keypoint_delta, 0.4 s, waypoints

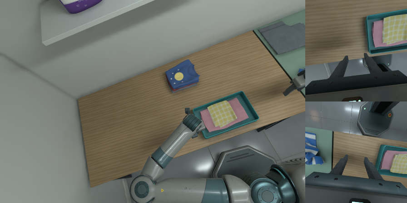R 592 1009 409, 0 100 1, -95 0 -31, 65. L 21 1030 194, 0 100 1, 95 0 31, 64. Base. Camera 1207, -19 91 37, 98 20 0

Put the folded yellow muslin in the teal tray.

done
